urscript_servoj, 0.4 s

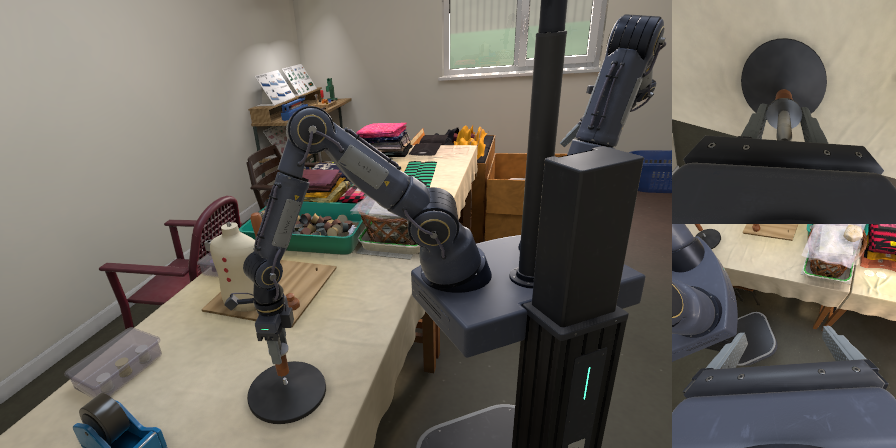R joints 111 -2 54 103 25 90 47, 280 -382 407, 23 65 -73, 94 -33 0, 110. L joints 62 30 -31 105 27 31 137, 86 595 129, 0 0 -100, 91 -41 0, 47. Torso joints 584. Base. Camera -765 636 816, 88 -22 -41, -29 -95 -11
servoj([1.9338, -0.0370, 0.9345, 1.7949, 0.4298, 1.5668, 0.8192]) # right
rq_move(0) # right
servoj([1.0884, 0.5194, -0.5389, 1.8314, 0.4720, 0.5446, 2.3970]) # left
rq_move(146) # left
set_torso([0.584])
set_base([0.000, 0.000, 0.0000])

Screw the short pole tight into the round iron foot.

servoj([1.0993, 0.5352, -0.5276, 1.8305, 0.4857, 0.5275, 2.3835]) # left
rq_move(169) # left
set_base([0.000, 0.000, -0.0003])
